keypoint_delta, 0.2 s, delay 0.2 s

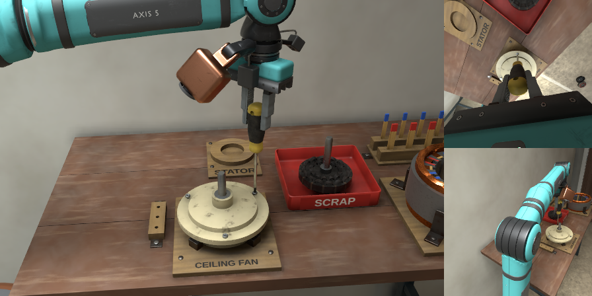R 54 410 743, -5 100 -6, 77 0 -63, 31. Camera 639, -1 53 84, 100 3 0

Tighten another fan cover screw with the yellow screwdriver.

R492498501512501461516500534
